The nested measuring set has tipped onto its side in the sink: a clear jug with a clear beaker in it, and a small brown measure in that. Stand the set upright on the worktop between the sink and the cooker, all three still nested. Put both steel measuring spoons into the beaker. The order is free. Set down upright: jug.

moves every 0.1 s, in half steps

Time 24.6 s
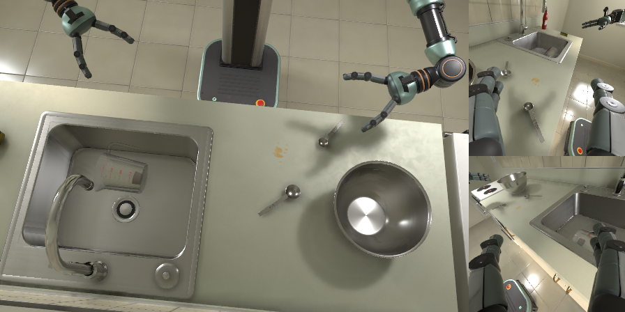C571 R423731399565537433425515435126t500425646i512574647m488574647e399680511 L593730368407527475471488595126t500575645i512426647m488426647e625693456

R500498502t500501500i500499500m500499500 L500498502
R499496496504504497500t500503501i500498501m500498501 L500494502500498498500
R497494484511508494500t500511504i500491503m500491503 L498488500500494498500
R496490464522516488500t500505502i500496501m500496501 L498478498501490496500
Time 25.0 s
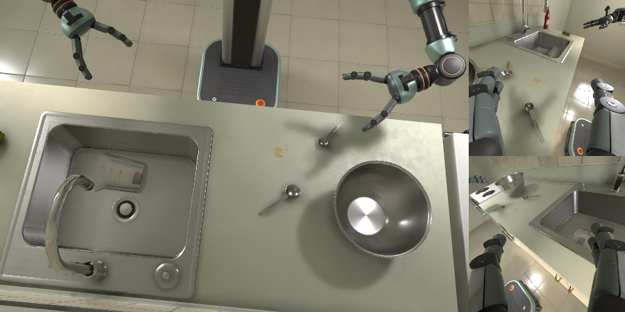C571 R423730396564538433423520439120t500431648i512569648m488569648e399681510 L593729368408529473469488594126t500575645i512426647m488426647e625694458

R493488446534526482500t500510503i500492502m500492502 L495468497503484493500
R492486436541534479500t500515503i500489503m500489503 L495464495503482491500
R490482435541536477500t500493497i500505498m500505498 L493462495503482491500
R490480437541538479500 L493462495503482491500
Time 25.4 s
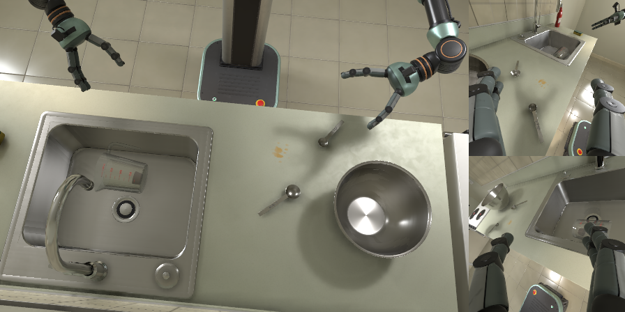C571 R420728383555548432418546467113t500435649i512565649m488565649e402686502 L591722366414535463457489589126t500575645i512426647m488426647e630693465

R492482438539540479500 L491462495503480491500
R492482440537542480500 L491462495503480491500
R493482442537544480500 L493460495503480491500
R493480444538544482500 L493462495503482491500
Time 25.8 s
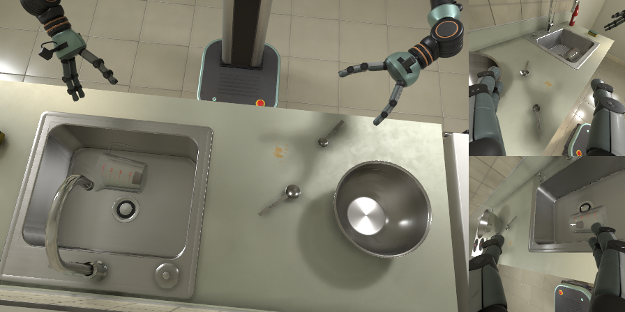C571 R419725371542560432421561505126t500427646i512571647m488571647e407690490 L590715364423541452444490582126t500575645i512426647m488426647e636690472

R495480446538546484500 L493462493503482493500
R495478446536548484500 L493462493503482491500
R498480448534548486500 L493462493503482491500
R498480450534548486500 L493460495503480491500
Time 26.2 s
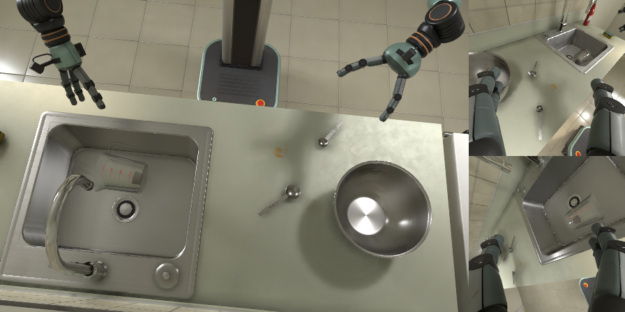C571 R417721359528573437437563545126t500427646i512571647m488571647e415693475 L588707362432547444433492574126t500575645i512426647m488426647e640687474

R499478454535548488500 L491462495503480491500
R499476454533550489500 L491460495503482491500
R501478455533550489500 L491460493501482492500
R501480457531550491500 L493462495503482491500
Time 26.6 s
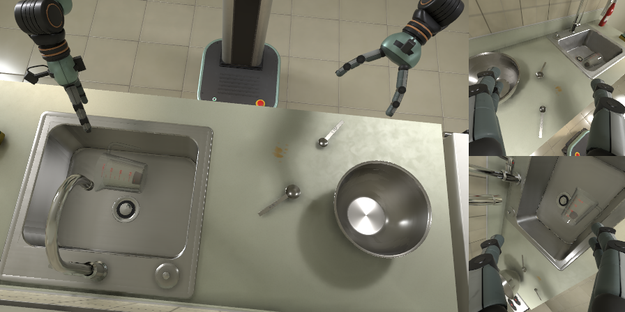C571 R417718349515585449464553577126t500427646i512571647m488571647e425690457 L587700360444552436423495564126t500575645i512426647m488426647e641686473

R503476457531550491500 L491462495503480491500
R504476463529548493500 L491464495503482491500
R504476465527548494500 L491462495503482491500
R504482475522538497500 L493468497503486493500
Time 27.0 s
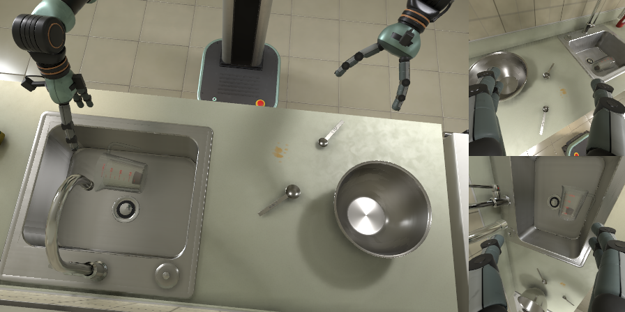C571 R417714341505593464496536593126t500427646i512571647m488571647e434679439 L586693358455556430415499553126t500575645i512426647m488426647e639687470

R501486484516526497500 L496478499501488496500
R501490494508514501500 L498486500
hold
R499496504500502500500 L499496504
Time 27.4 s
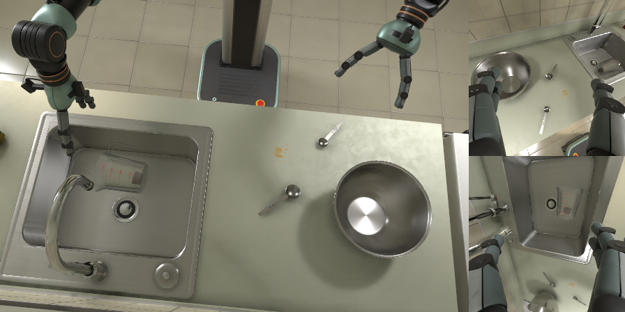C571 R418712339502595469504531595126t500427646i512571647m488571647e437673434 L585691358459557429413500550126t500575645i512426647m488426647e636689468

R499498504
hold
hold
hold
R499498506 L499496504
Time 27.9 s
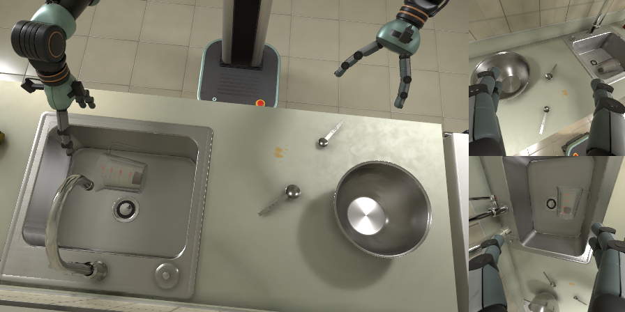C571 R418712339502595469505531595126t500427646i512571647m488571647e437673433 L585691358459557429413500550126t500575645i512426647m488426647e636689468

L499496506
hold
hold
hold
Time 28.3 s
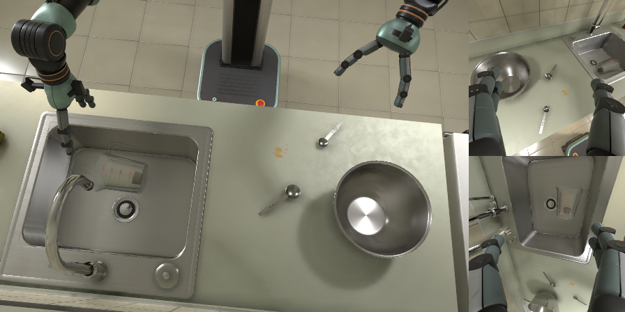C571 R417712340502595469505531595126t500427646i512571647m488571647e437673434 L585690358459557429413500550126t500575645i512426647m488426647e636689468

L500500502
R500502502 L500504502
R501510504e502510498 L501512504e493518495
R501522504e502522498 L501520504e495530495
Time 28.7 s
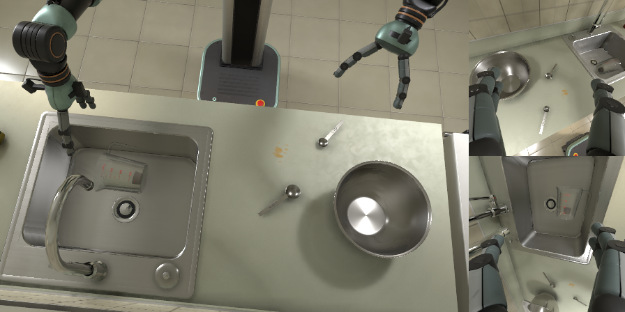C571 R418714340502595469505531595126t500427646i512571647m488571647e437674434 L585693358459557429413500550126t500575645i512426647m488426647e636690468

R499532504e502532498 L501530504e495540495
R498538502e501536496 L500538502e493546495
R498546502e502542498 L498546502e491552497
R500552502e502544498 L498552502e490554500
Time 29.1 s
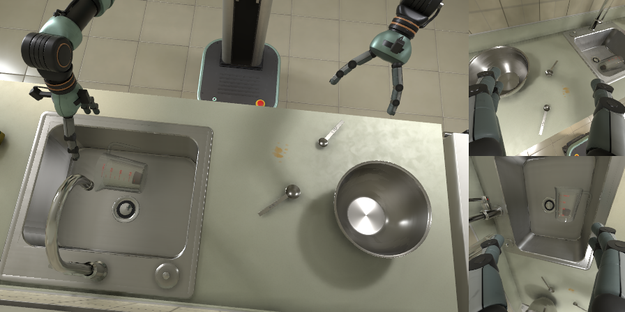C571 R417723340502595469505531595126t500427646i512571647m488571647e437682434 L585702358459557429413500550126t500575645i512426647m488426647e636698468

R501550504e502544500 L501552504e492552501
R501546504e502542498 L501548504e494550499
R501544504e502542498 L501544504e493550497
R501544504e502542498 L501542504e493550497
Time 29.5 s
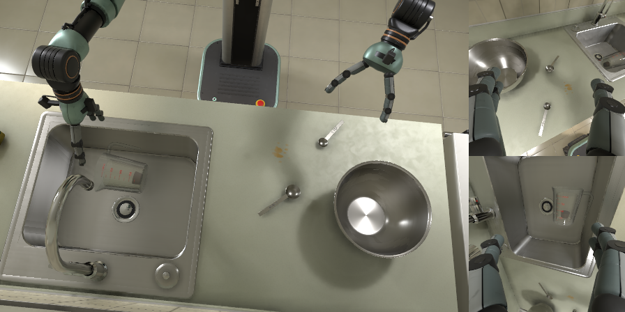C571 R417733340502595469505531595126t500427646i512571647m488571647e437692434 L585711358459557429413500550126t500575645i512426647m488426647e636708468

R500542502e502540498 L500542502e493548497
R498540502e502540498 L500540502e493548495
R498542502e502540498 L499542504e493550497
R498538502e502540498 L499538504e495548497
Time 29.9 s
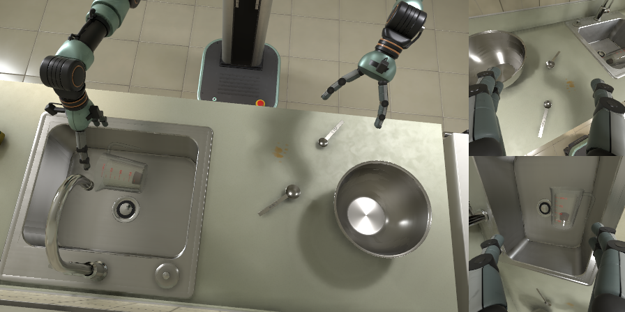C571 R417743340502595469505531595126t500427646i512571647m488571647e437701434 L585721358459557429413500550126t500575645i512426647m488426647e636717468

R501542504e502542498 L501542504e495548497
R501542504e502542498 L500542502e493548497
R501544504e502542498 L500544502e493550497
R500542502e502540498 L500542502e493548497
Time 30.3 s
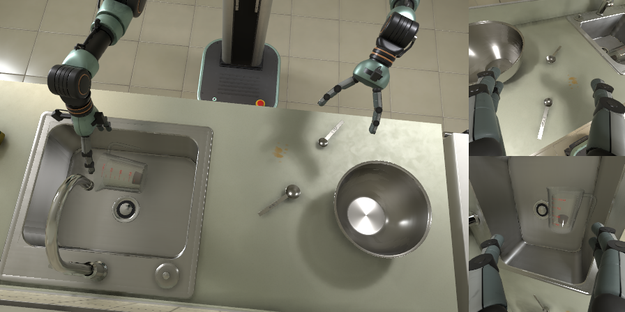C571 R418752340502595469505531595126t500427646i512571647m488571647e437711434 L585730358459557429413500550126t500575645i512426647m488426647e636727468

R500542502e502540498 L501542504e495548497
R498544502e502542498 L501544504e495548497
R498542502e502542498 L501542504e495548497
R499542504e502542498 L500542502e493550497
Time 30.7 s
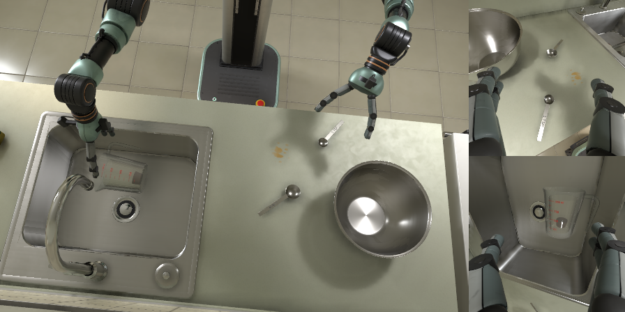C571 R417762340502595469505531595126t500427646i512571647m488571647e437720434 L585740358459557429413500550126t500575645i512426647m488426647e636736468

R501542504e502542498 L498542502e493550497
R500542502e502540498 L500542502e493548497
R500542502e502540498 L501542504e495548497
R500542502e502542498 L501542504e495548497
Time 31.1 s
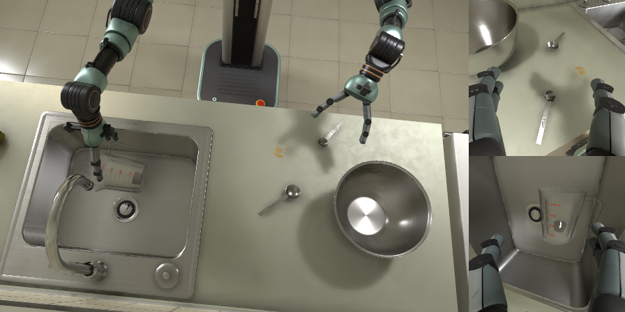C571 R417770340502595469505531595126t500427646i512571647m488571647e437729434 L585748358459557429413500550126t500575645i512426647m488426647e636745468

R500540502e502542498 L500540502e495548495
R500536502e500540498 L500536502e495546493
R498528502e499536496 L500528502e497542492
R499518504e500524498 L499518504e497530494
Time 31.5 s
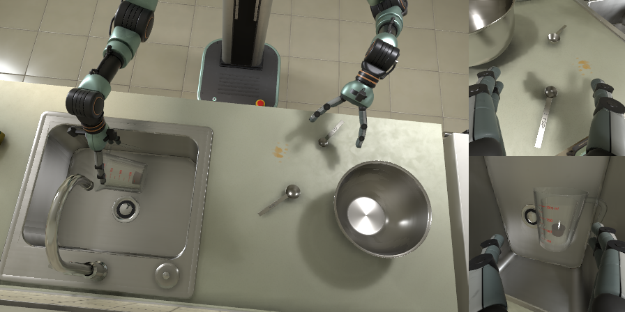C571 R417778340502595469505531595126t500427646i512571647m488571647e437738434 L585756358459557429413500550126t500575645i512426647m488426647e636754468

R499508504 L501508504
hold
hold
R500500502
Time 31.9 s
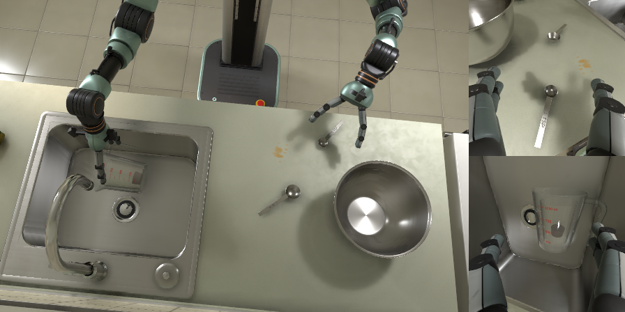C571 R417779340502595469505531595126t500427646i512571647m488571647e437739434 L585757358459557429413500550126t500575645i512426647m488426647e636755468

hold
hold
R500510502
R502528500498500500500
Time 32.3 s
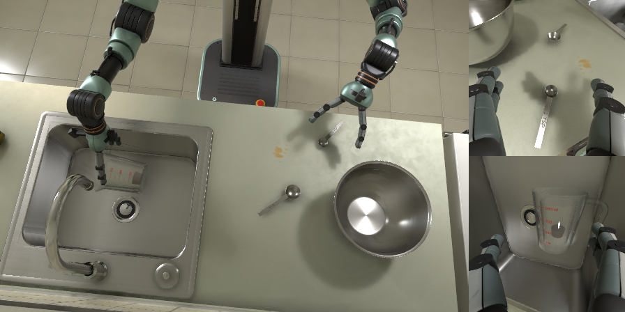C571 R417780340502595469505531595126t500427646i512571647m488571647e437739434 L585757358459557429413500550126t500575645i512426647m488426647e636755468

R501552496
R503572491496500501500
R503576493
R502570498
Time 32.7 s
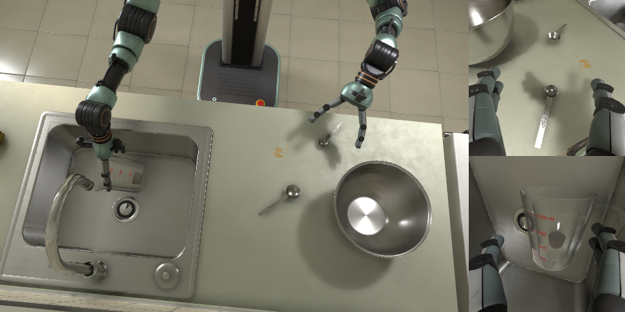C571 R418795338502594467505533594126t500427646i512571647m488571647e438741434 L585757358459557429413500550126t500575645i512426647m488426647e636755468

R500560502
R501554504
R501544504
R500530502
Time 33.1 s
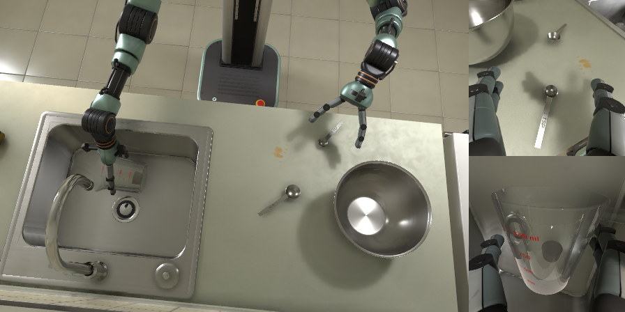C571 R418805338502594467505533594126t500427646i512571647m488571647e439740433 L585757358459557429413500550126t500575645i512426647m488426647e636755468

R500516502
hold
hold
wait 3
R501496504
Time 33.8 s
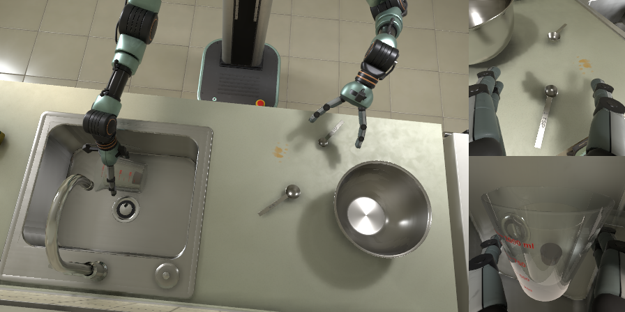C571 R418807338502594467505533594126t500427646i512571647m488571647e439740433 L585757358459557429413500550126t500575645i512426647m488426647e636755468

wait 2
Rt500501500
Rt500505500i500496500m500496500
hold
Rt500504500i500496500m500496500
Rt500503500i500496500m500496500
Rt500503500i500496500m500496500
Rt500503500i500496500m500496500
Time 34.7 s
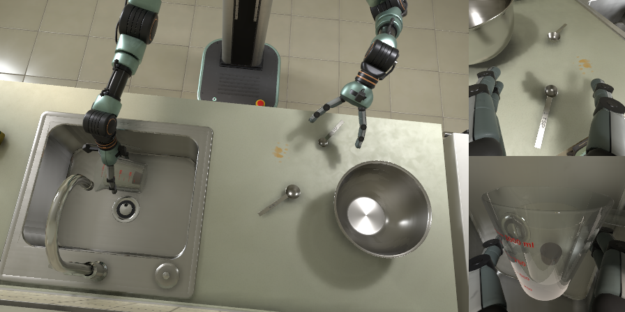C571 R418807338502594467505533594113t500434646i512564647m488564647e439740433 L585757358459557429413500550126t500575645i512426647m488426647e636755468

Rt500503500i500496500m500496500
Rt500503500i500501500
Rt500498500m500497500
Ri500501500m500497500
Rt500501500m500501500
Rt500517502i500488502m500490501
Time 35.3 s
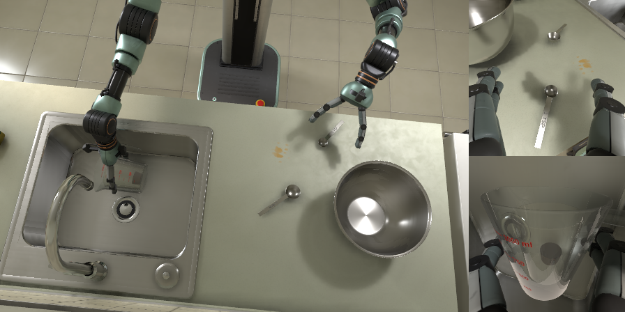C571 R418807338502594467505533594111t500434646i512564647m488560647e439740433 L585757358459557429413500550126t500575645i512426647m488426647e636755468

Rt500532501i500477502m500479501
Rt500540499i500470502m500470501
R500492502500498500500
R504482499501496504500t500540498i500469501m500469500
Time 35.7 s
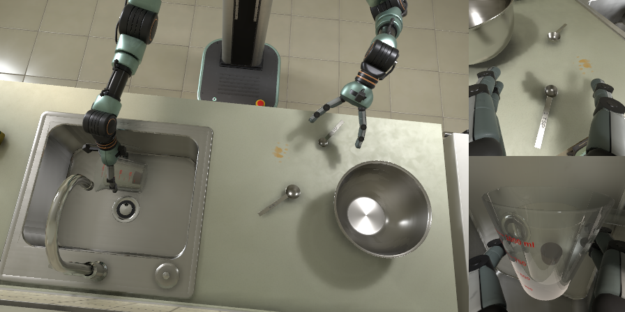C571 R418806338502594467504533594105t500438646i512562647m488559647e439740433 L585757358459557429413500550126t500575645i512426647m488426647e636755468

R509464494502492510500
R519448491500486514500
R522434488501480518500
R522432488501474520500
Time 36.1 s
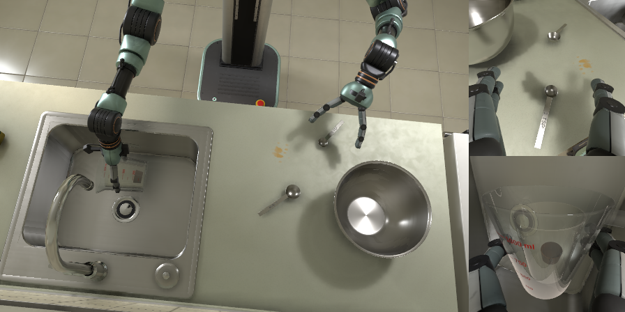C571 R421796335495595468490532594105t500439646i512562647m488559647e442740432 L585757358459557429413500550126t500575645i512426647m488426647e636755468

R518438487499476518500
R515456492500482514500
R508474497501488508500 L498498502
hold
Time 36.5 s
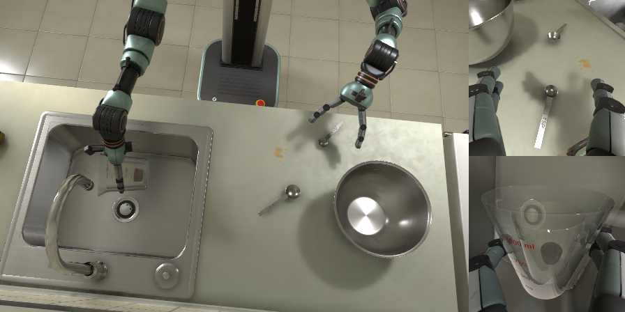C571 R424788333491594467476530592105t500439646i512562647m488559647e445739430 L585757358459557429413500550126t500575645i512426647m488426647e636755468

hold
hold
R501492504 L501494504
R501482504e500486500 L501484504e495492497
R501468504e500470498 L500470502e493478495
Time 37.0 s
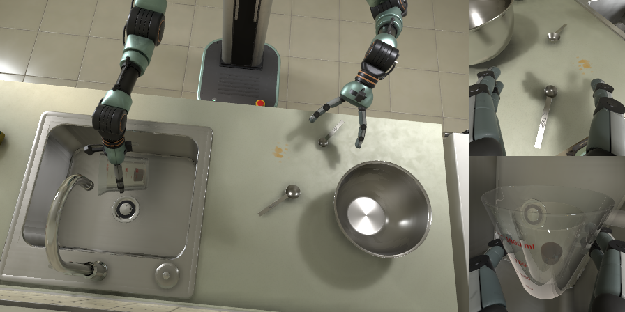C571 R424788333491594467476530592105t500439646i512562647m488559647e445738430 L585756358459557429413500550126t500575645i512426647m488426647e636754468

R499456504e500456498 L500456502e493466495
R499448504e500454498 L501448504e495460493
R501446504e500454498 L501448504e497460492
R500450502e502454498 L501454504e495462495
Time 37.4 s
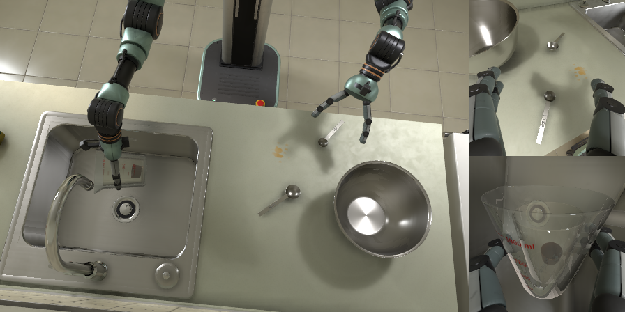C571 R424778333491594467476530592105t500439646i512562647m488559647e445730430 L585746358459557429413500550126t500575645i512426647m488426647e637746467

R500458502e502456498 L500460502e493466497
R500462502e500456498 L500462502e491468497
R501458504e500456498 L500460502e493466497
R501458504e500456498 L499460504e494466499
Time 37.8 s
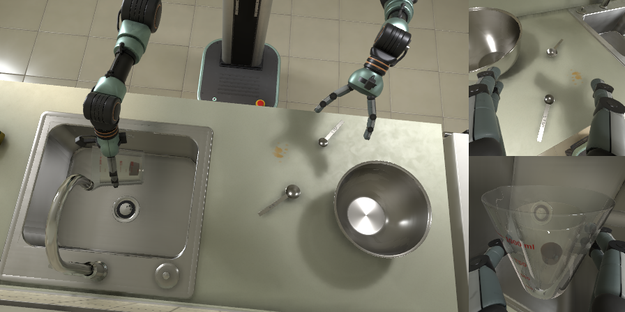C571 R424770333491594467476530592105t500439646i512562647m488559647e445722430 L585738358459557429413500550126t500575645i512426647m488426647e637738467

R499454504e500454498 L501456504e493464497
R499456504e500456498 L501458504e493464497
R499456504e500456498 L501458504e493464497
R501458504e502454498 L501460504e491464497
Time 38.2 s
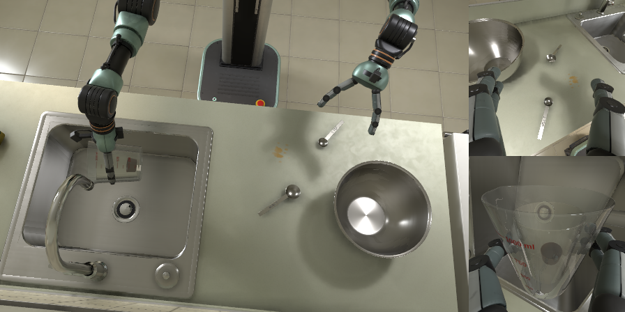C571 R424761333491594467476530592105t500439646i512562647m488559647e445714430 L585730358459557429413500550126t500575645i512426647m488426647e637729467

R500458502e502454498 L501458504e491464497
R500456502e502454498 L500458502e491464497
R501458504e502456498 L500460502e491466497
R501466504e502456498 L501468504e490470502
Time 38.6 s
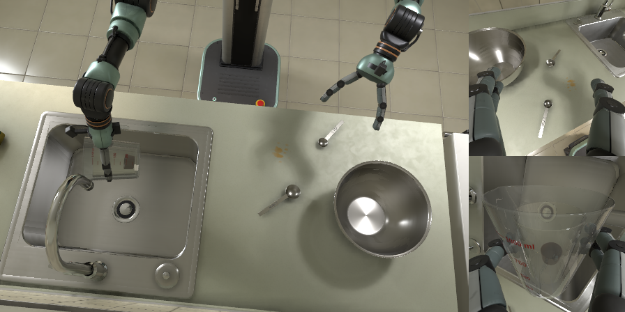C571 R424753333491594467476530592105t500439646i512562647m488559647e445705430 L585722358459557429413500550126t500575645i512426647m488426647e637721467

R501480504e502468498 L499480504e490480502
hold
hold
hold
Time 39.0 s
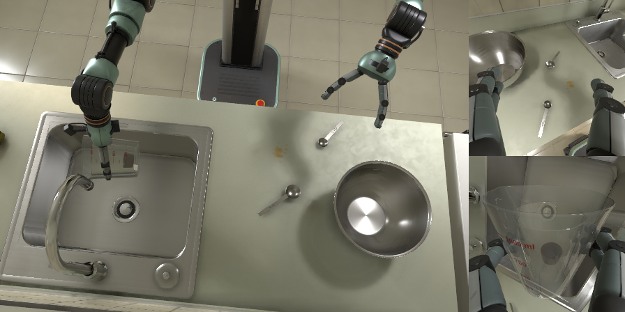C571 R424751333491594467476530592105t500439646i512562647m488559647e445702431 L585720358459557429413500550126t500575645i512426647m488426647e636718468

hold
L501496504
R503494506498498500500
R511494506494492501500
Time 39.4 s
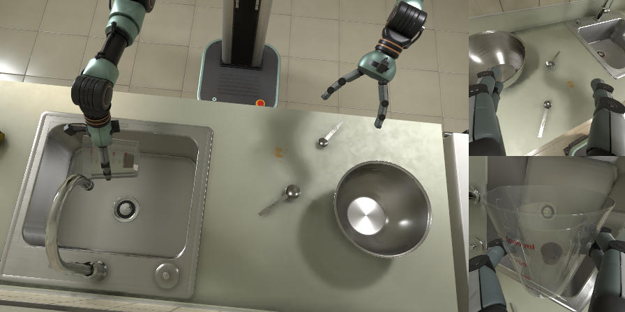C571 R424751333491594467475530592105t500439646i512562647m488559647e445702431 L585720358459557429413500550126t500575645i512426647m488426647e636718468

R524494508490482500500
R538494508486474500500
R546494509482468501500
R550494508482466503500
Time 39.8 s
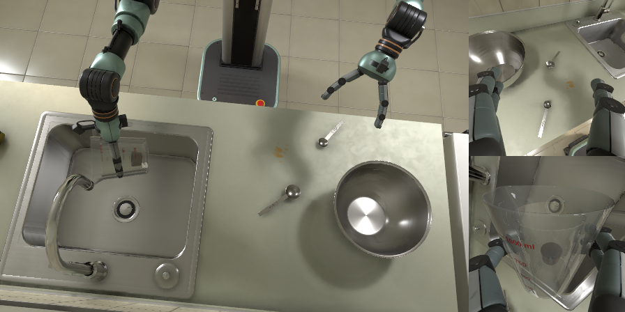C571 R430751334496591459463537585105t500439646i512562647m488559647e447711437 L585720358459557429413500550126t500575645i512426647m488426647e636718468

R548492508480466503500
R548492508480466501500
R546492509480466501500
R548492508480466503500
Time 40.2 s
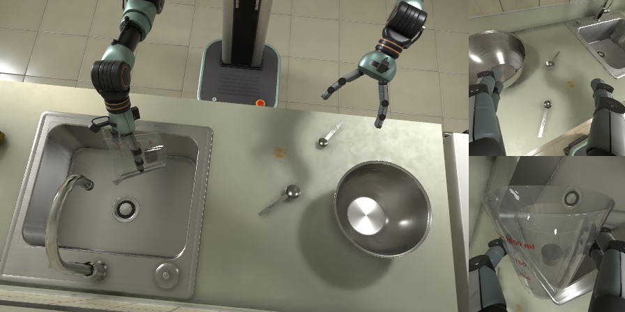C571 R441749335507583445441548565105t500439646i512562647m488559647e448719444 L585720358459557429413500550126t500575645i512426647m488426647e636718468

R548492508478468503500
R548492508478468503500
R548492510478466503500
R549490512478466503500
